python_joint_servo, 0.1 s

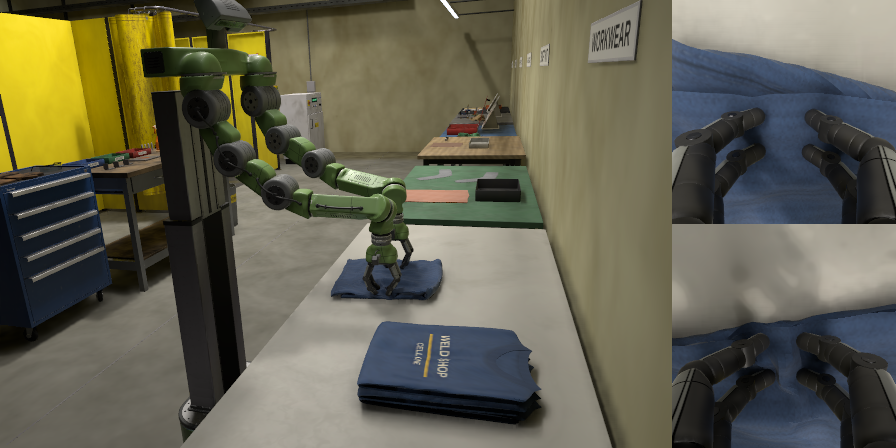R joints -2 26 15 46 147 105 -30, 594 -177 821, 0 1 -100, -100 2 0, 23, tips 18 -20 146, 18 19 146, -18 19 145, -18 -16 145. L joints -17 33 17 31 150 97 -14, 598 42 824, 0 0 -100, 100 -1 0, 34, tips 19 25 147, 18 -25 147, -18 -25 146, -18 26 147. Torso joints 794. Base. Camera 871 -1580 1448, -27 92 -28, 96 27 -5
right.servo_j([-0.037, 0.450, 0.263, 0.807, 2.568, 1.839, -0.525])
right.gripper.move(0.023)
right.move_thumb(0.018, -0.020, 0.146)
right.move_index(0.018, 0.019, 0.146)
right.move_middle(-0.018, 0.019, 0.145)
right.move_ring(-0.018, -0.016, 0.145)
left.servo_j([-0.294, 0.580, 0.290, 0.545, 2.622, 1.697, -0.237])
left.gripper.move(0.034)
left.move_thumb(0.019, 0.025, 0.147)
left.move_index(0.018, -0.025, 0.147)
left.move_middle(-0.018, -0.025, 0.146)
left.move_ring(-0.018, 0.026, 0.147)
torso.move(0.794)
base.move(0.000, 0.000, 0.000)

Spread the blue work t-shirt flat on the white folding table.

right.servo_j([-0.038, 0.530, 0.211, 0.739, 2.594, 1.781, -0.498])
right.gripper.move(0.024)
right.move_middle(-0.018, 0.019, 0.146)
right.move_ring(-0.018, -0.019, 0.146)
left.servo_j([-0.286, 0.707, 0.185, 0.463, 2.656, 1.615, -0.208])
left.gripper.move(0.036)
left.move_thumb(0.019, 0.027, 0.148)
left.move_index(0.018, -0.025, 0.146)
left.move_middle(-0.018, -0.025, 0.147)
left.move_ring(-0.018, 0.028, 0.147)
